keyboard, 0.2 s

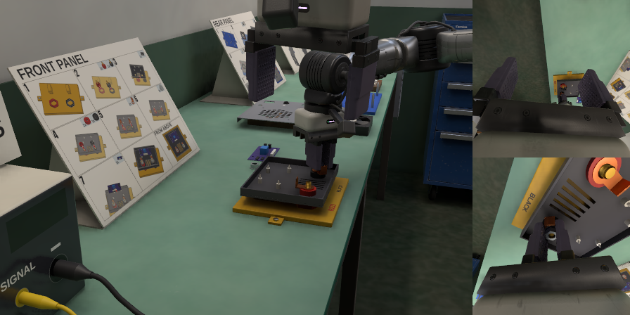R 162 346 930, 0 100 0, -90 0 -43, 16. L 71 116 501, -1 100 5, -84 -4 55, 94. Camera 410, 0 34 94, 100 0 0

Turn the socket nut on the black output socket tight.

R> a1 e9 x7
